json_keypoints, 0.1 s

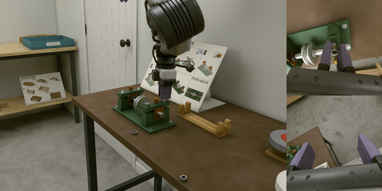R 593 -162 454, 25 72 -64, 94 -34 -1, 94. L 25 6 117, -1 0 -100, -91 42 1, 16. Base. Camera -651 594 437, 76 -55 -34, -58 -81 2
{"right": {"points": [562.4, -248.8, 531.6, 539.1, -142.8, 455.0, 646.4, -181.3, 453.9]}, "left": {"points": [25.7, 5.9, 236.6, 8.6, 13.5, 116.7, 41.5, -1.5, 116.5]}, "base": [0.0, 0.0, 0.000]}

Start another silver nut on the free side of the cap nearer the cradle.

{"right": {"points": [562.5, -248.7, 531.8, 539.1, -142.7, 455.2, 646.4, -181.2, 454.0]}, "left": {"points": [26.6, 5.6, 235.9, 17.2, 10.1, 115.9, 35.6, 1.9, 115.9]}}
